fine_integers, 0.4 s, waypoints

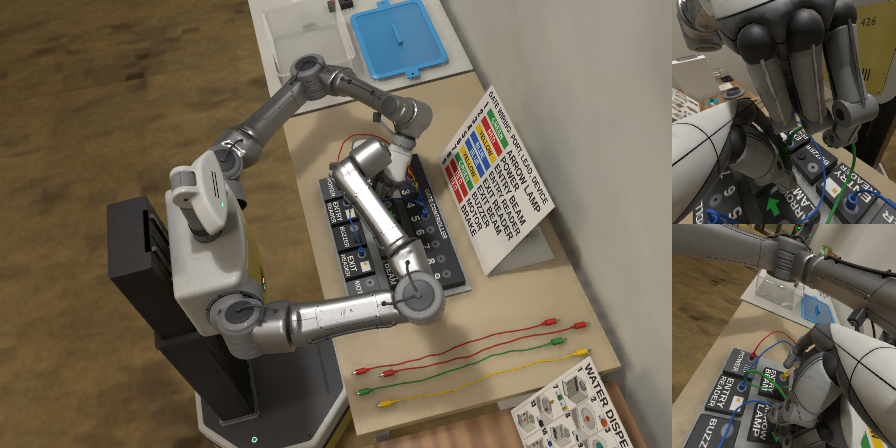R 440 160 1042, -15 3 -99, 22 98 0, 37, tips 12 11 135, 17 84 129, 6 45 85, -11 43 71. L 470 139 975, -48 4 -88, 30 95 -12, 2, tips 18 -39 122, 19 -64 123, 7 -49 68, -11 -47 60. Base. Camera 319 -890 2399, 2 56 -83, 97 -22 -13
44010,15963,104173,-3267,-29732,-228,3709,1204,1111,13473,1717,8375,12915,649,4507,8504,-1065,4341,7142,46972,13861,97535,-4453,-26073,622,162,1774,-3870,12187,1870,-6396,12343,698,-4908,6771,-1064,-4705,5995,0,0,0

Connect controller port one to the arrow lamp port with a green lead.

43443,15873,104753,-3268,-29735,-227,2999,1247,2229,13069,1728,7407,12201,697,4735,7859,-1064,4341,6997,46960,13867,97539,-4455,-26075,626,0,1895,-4870,11839,2061,-5344,11843,700,-4917,6773,-1063,-4713,5998,19,-7,0
